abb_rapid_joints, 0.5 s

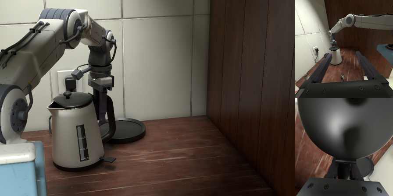R joints 27 69 47 2 67 40, 808 -439 123, -3 6 -100, 93 37 0, 23. L joints 15 32 144 86 86 5, 577 14 327, 19 -98 -7, -98 -19 2, 80. Torso joints 803. Camera -587 -282 705, 92 -20 -35, -22 -98 -1
T_ROB_R: MoveAbsJ [26.6,68.6,47.0,2.4,67.1,40.4], vmax, fine, tool0;
T_ROB_R: g_MoveTo 22.9;
T_ROB_L: MoveAbsJ [15.1,32.1,144.3,85.8,86.2,4.6], vmax, fine, tool0;
T_ROB_L: g_MoveTo 80.0;
Set_torso [803.3];

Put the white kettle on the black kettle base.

T_ROB_R: MoveAbsJ [29.9,65.5,45.3,9.5,81.9,35.7], vmax, fine, tool0;
T_ROB_R: g_MoveTo 0.0;
T_ROB_L: MoveAbsJ [15.2,32.2,144.4,85.8,86.3,4.4], vmax, fine, tool0;
